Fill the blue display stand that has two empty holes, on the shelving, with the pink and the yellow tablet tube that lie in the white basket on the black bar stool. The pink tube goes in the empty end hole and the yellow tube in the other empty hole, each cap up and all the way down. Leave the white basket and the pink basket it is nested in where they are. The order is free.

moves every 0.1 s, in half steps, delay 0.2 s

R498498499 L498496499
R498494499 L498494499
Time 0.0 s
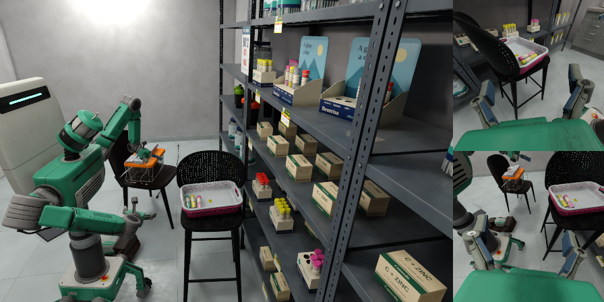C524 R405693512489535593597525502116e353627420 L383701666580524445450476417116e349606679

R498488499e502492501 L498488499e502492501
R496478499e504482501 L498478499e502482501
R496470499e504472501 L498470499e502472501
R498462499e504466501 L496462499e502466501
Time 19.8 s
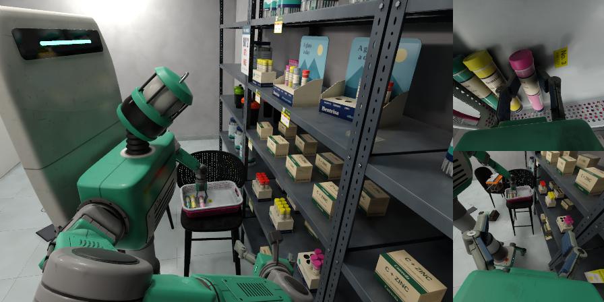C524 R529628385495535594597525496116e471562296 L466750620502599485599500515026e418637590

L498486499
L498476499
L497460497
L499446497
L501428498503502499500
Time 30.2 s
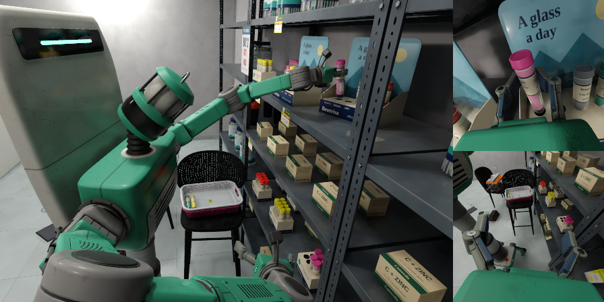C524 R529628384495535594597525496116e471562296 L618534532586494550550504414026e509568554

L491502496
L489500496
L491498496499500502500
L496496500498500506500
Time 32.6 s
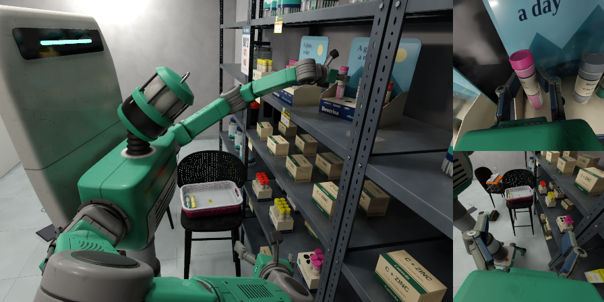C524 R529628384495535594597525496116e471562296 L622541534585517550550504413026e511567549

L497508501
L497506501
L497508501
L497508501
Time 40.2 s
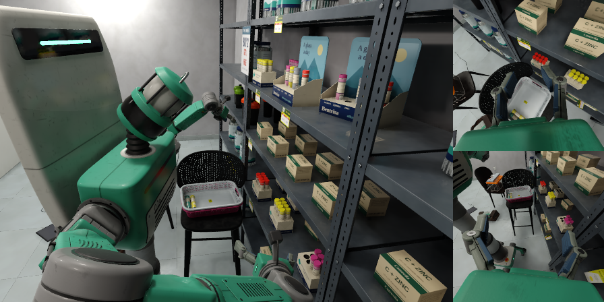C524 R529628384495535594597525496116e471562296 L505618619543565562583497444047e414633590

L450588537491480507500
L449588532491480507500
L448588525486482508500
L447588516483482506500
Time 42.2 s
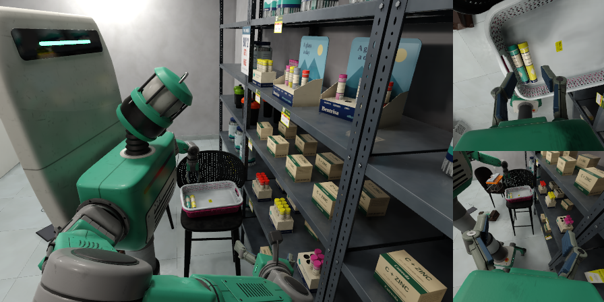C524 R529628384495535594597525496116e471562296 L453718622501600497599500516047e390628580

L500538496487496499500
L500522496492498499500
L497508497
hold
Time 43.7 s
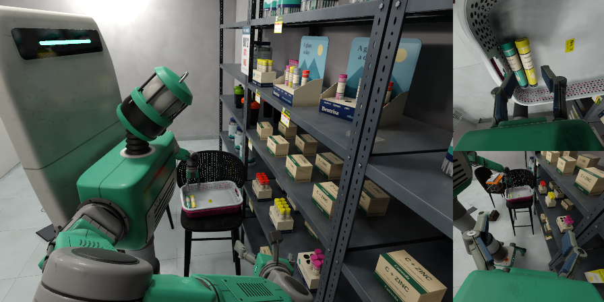C524 R529628384495535594597525496116e471562296 L453731622502599485598501519047e396636581

L505548498499500497500
L503536499
L501526498500498500500
L503518499
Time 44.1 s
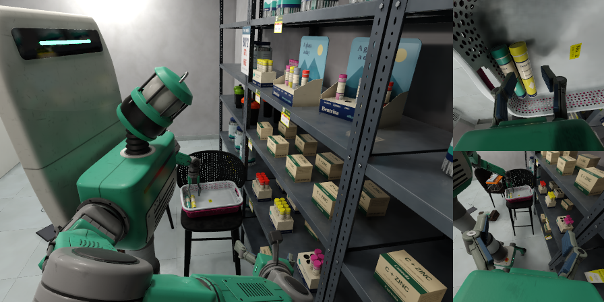C524 R529628385495535594597525496116e471562296 L454742621503599484598500520047e401642581

L504514500
L506512500
L509518499
L508522501
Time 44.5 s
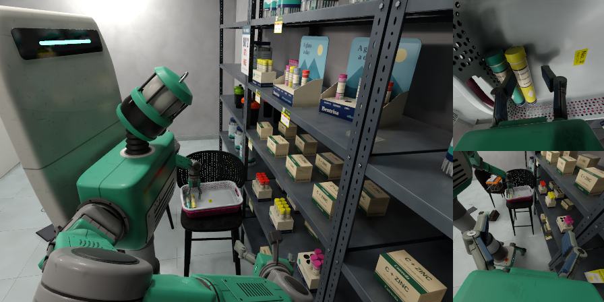C524 R529628384495535594597525496116e471562296 L455746621502599484598501521047e404645581

L502516501
L500506500
hold
hold
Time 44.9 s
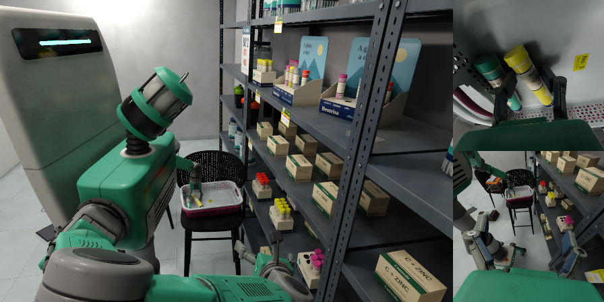C524 R529628385495535594597525496116e471562296 L457750622503599484598501521047e407648581

L499496497501500498460
L499496497500500500460
L498496499500500500460
L498496499
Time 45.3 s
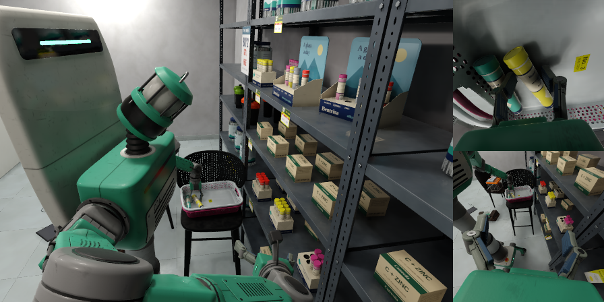C524 R529628384495535594597525496116e471562296 L457750622503599484598500521047e406648581

L499496497500500500460
L499496497500500500472
L498496499
hold
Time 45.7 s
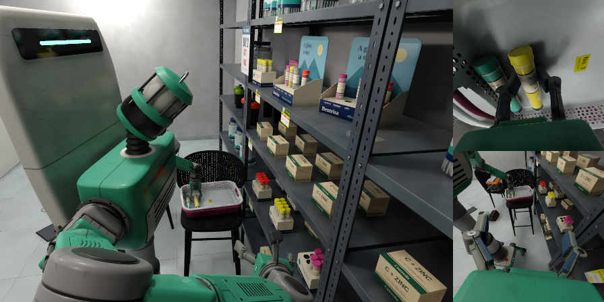C524 R529628384495535594597525496116e471562296 L457750622503599484598501521026e406648581

hold
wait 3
L499486497
L499476497
L499460497
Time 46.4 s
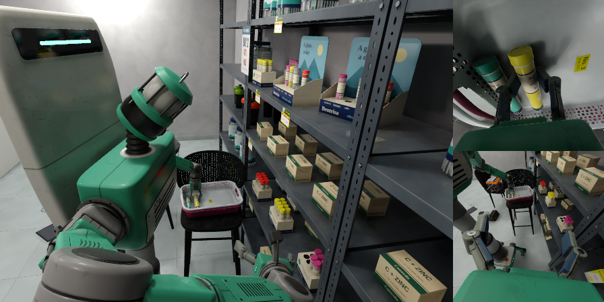C524 R529628385495535594597525496116e471562296 L457750622503599484598500521026e406647581

L498446499
L503430499503502499500
L507418498507504498500
L515408501511508500500e471452504
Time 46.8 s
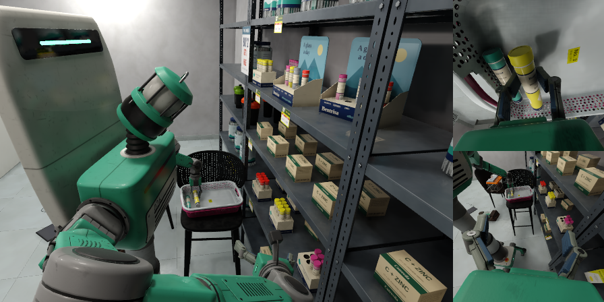C524 R529628385495535594597525496116e471562296 L457739622503599485598500520026e401640582

L523404502513512499500
L533402504520514497500
L539400504525518497500
L544400504527520495500
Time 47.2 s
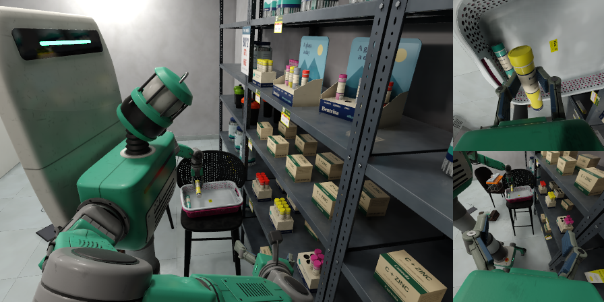C524 R529628385495535594597525496116e471562296 L462719623504600497599497512026e395629583

L545400504529520496500
L545400506529520496500
L545398506529520496500
L545398504529520496500
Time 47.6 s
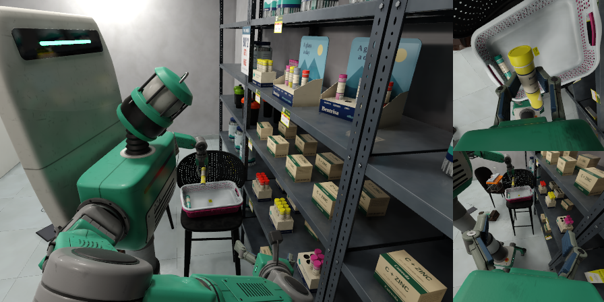C524 R529628384495535594597525496116e471562296 L472698624507598517600493496026e393620583

L547400505529520496500
L547400505530520494500
L547398505530520494500
L545398504529520496500
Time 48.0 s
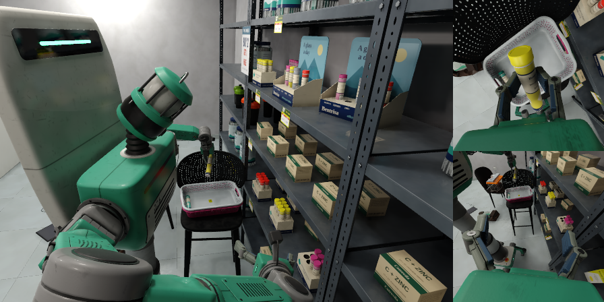C524 R529628384495535594597525496116e471562296 L482677626514592537598493479026e393616584

L545398504529520496500
L545398500529520496500
L543400495526520495500
L542402484522520493500
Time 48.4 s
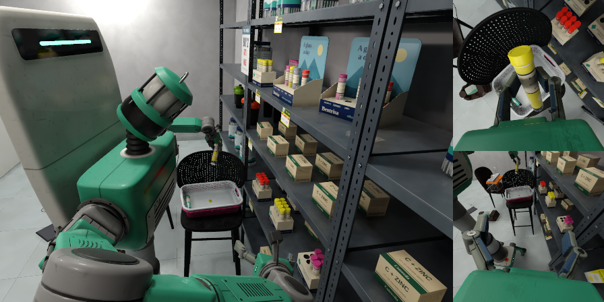C524 R529628385495535594597525496116e471562296 L493655627523581553593497464026e396613586

L541402477520518493500
L542402467516518491500
L541406460512520490500
L540406455510520491500e529488513
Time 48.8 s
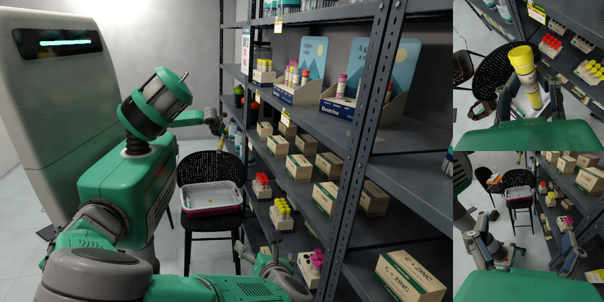C524 R529628385495535594597525496116e471562296 L502635622536572560587499450026e400612588

L539406453510520491500
L540406451508518490500
L540408451508518490500
L539406453510520491500
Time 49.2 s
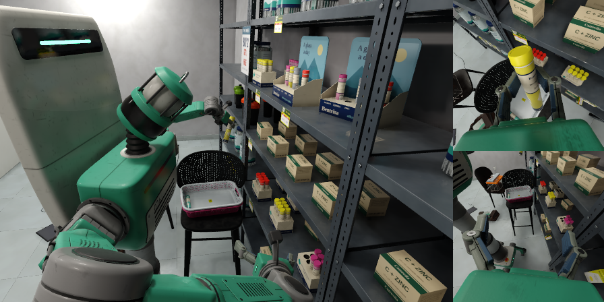C524 R529628384495535594597525496116e471562296 L512615613549564559578497438026e407610592

L537406452510520491500
L537406452508520490500
L537406452508518490500
Re502502501 L540406451510518491500e570478512
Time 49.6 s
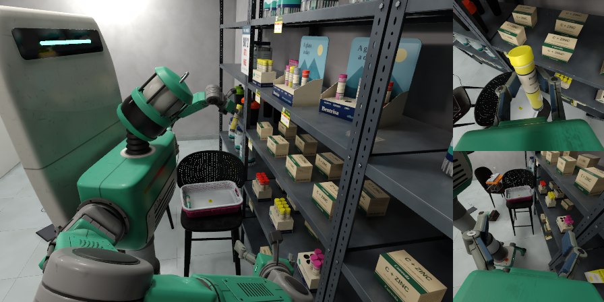C524 R529628385495535594597525496116e471562296 L521595603561557554568497427026e419609595

L540406451510520491500
L538408450508520490500
L538408450508518490500
L539410448508518490500
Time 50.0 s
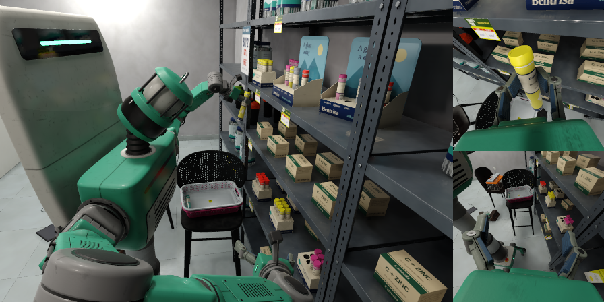C524 R529628384495535594597525496116e471562296 L530576593572550548557497418026e436604598

L538414444510516491500
L537422437510512491500
L536432428508510490500e578462480
L536446417505506491500e571456478
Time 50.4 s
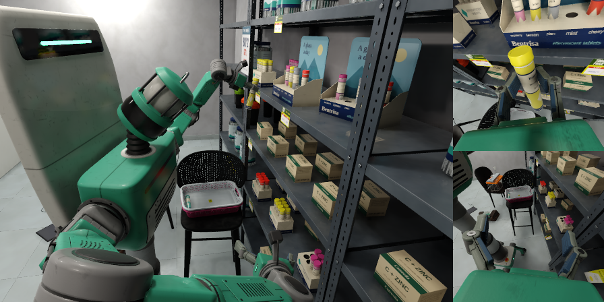C524 R529628385495535594597525496116e471562296 L539558581580542542546500411026e456599596

L534454410505502491500
L536464405505500493500
L538468401505498493500
L536470400505498493500
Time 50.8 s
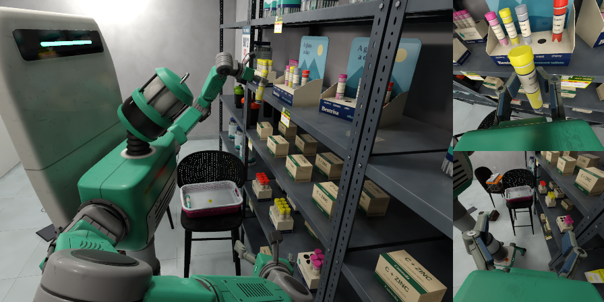C524 R529628384495535594597525496116e471562296 L548549563583536541544501410026e472589591

L534470399505498491500e563446451
L534472399503498493500e552436447
L534470399503498493500e540428447
L534470399505498493500e529422440
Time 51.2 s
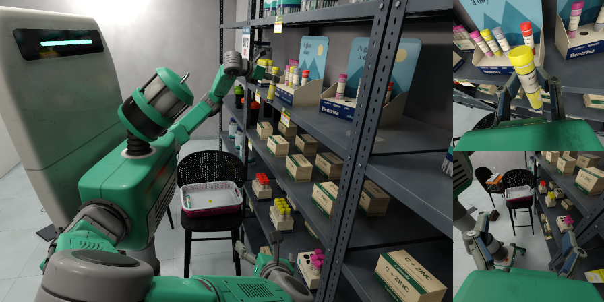C524 R529628384495535594597525496116e471562296 L557543542584531544546501411026e485577580

L534470399505498493500e522420436
L534470399505500493500e516418429
L533470401505500493500e514420424
L534472406503498493500e520434418
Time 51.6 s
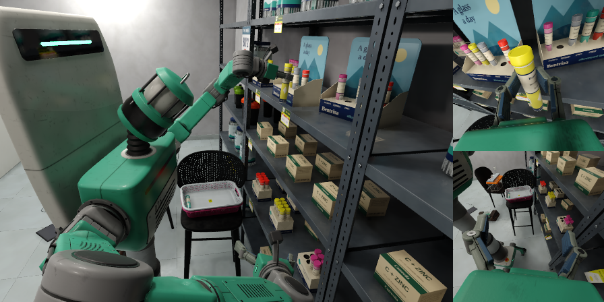C524 R529628384495535594597525496116e471562296 L565538520585525547548502412026e491559566

L532474410503498493500e519442415
L527478423503500493500e516456425
L520480437502500494500
L514486458
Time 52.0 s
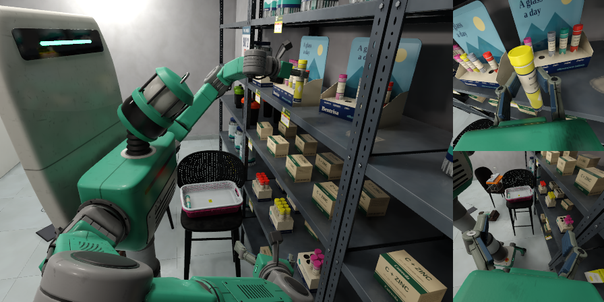C524 R529628384495535594597525496116e471562296 L573533501585520549550502413026e494546549

L507490475501500498500
L501494492
hold
hold
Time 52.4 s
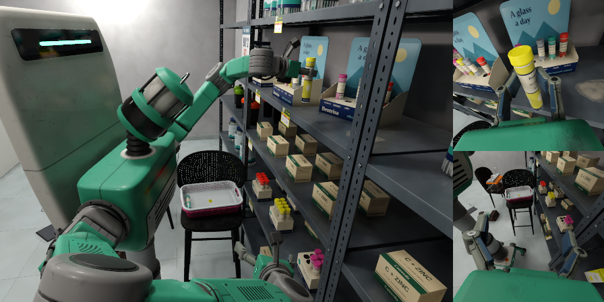C524 R529628384495535594597525496116e471562296 L576531494585518550550502414026e496543542

hold
hold
L497498507
hold
hold
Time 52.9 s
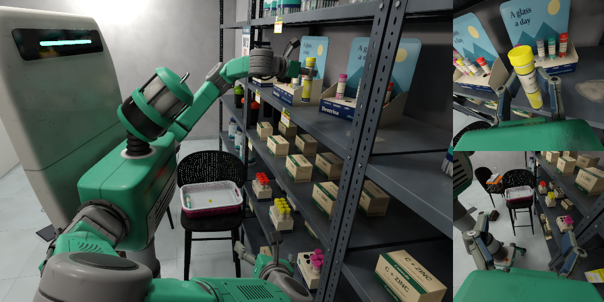C524 R529628384495535594597525496116e471562296 L576531494585518550550502413026e496544543

hold
hold
L507498509501500498500
L520498516
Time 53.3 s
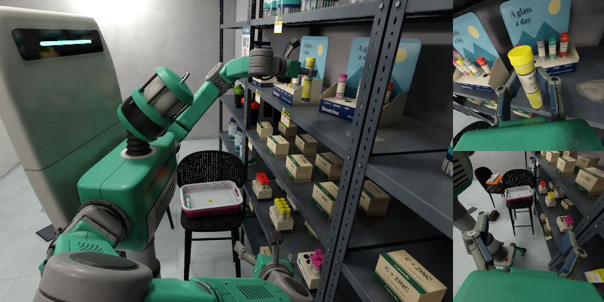C524 R529628384495535594597525496116e471562296 L576531495585518550550502413026e496544543

L539498526501500496500
L556498534505502493500
L570500541505502491500
L578498547504500491500
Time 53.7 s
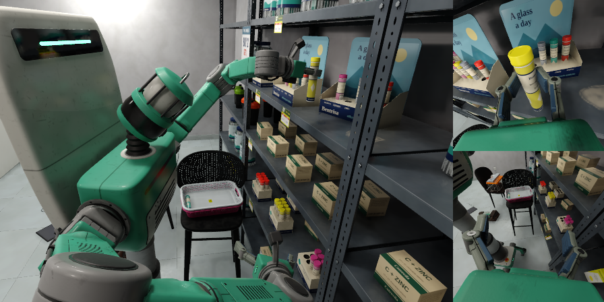C524 R529628384495535594597525496116e471562296 L584531499585515550550502413026e498546544

L582498548504500491500
L581498546506502489500
L575500544506502489500
L570502541506502489500
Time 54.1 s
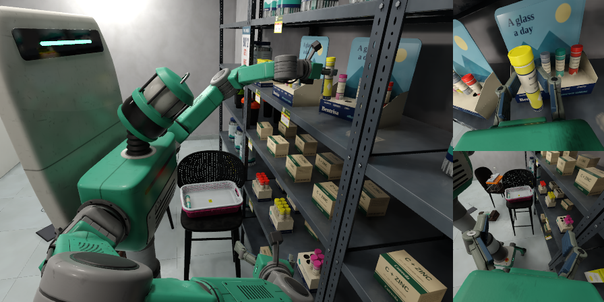C524 R529628384495535594597525496116e471562296 L602531509586508550550502414026e502551544

L560504538506502489500
L554506533506502489500
L545504528504500491500
L536504522503500493500
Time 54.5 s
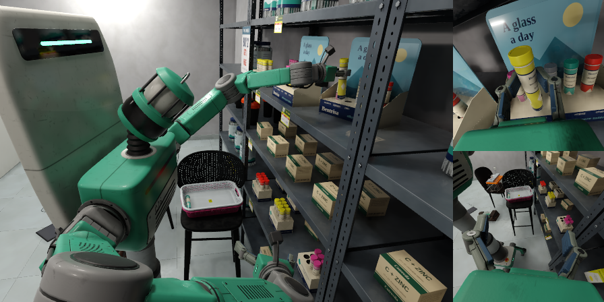C524 R529628384495535594597525496116e471562296 L617533518587500550550502413026e506555543

L524502516
L513500511503502497500
L504496506
L499496504501500498500
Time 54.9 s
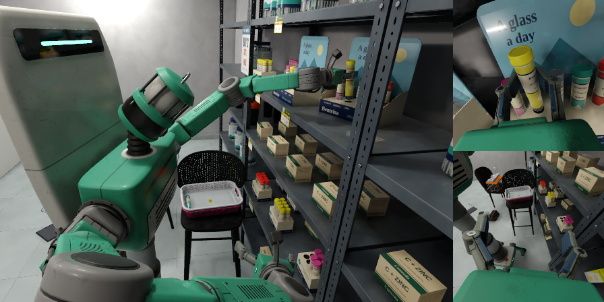C524 R529628384495535594597525496116e471562296 L624534521587496550550502413026e509558542

hold
hold
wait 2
L494496498
hold
